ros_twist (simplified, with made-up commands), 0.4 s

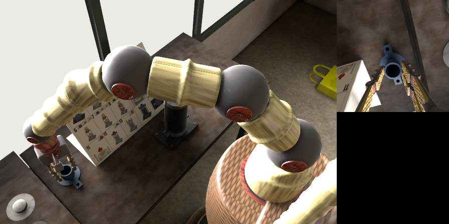R 661 279 50, 0 0 -100, 40 92 0, 46. Base. Camera 82 470 1060, 33 -49 -81, -84 -55 -1

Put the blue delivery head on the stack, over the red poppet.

twist: {linear: {x: 0.001, y: -0.001, z: 0.102}, angular: {x: 0.00, y: 0.00, z: 0.00}}
gripper: {position: 0.037}
cmd_vel: {linear: {x: 0.000, y: 0.000}, angular: {z: 0.000}}
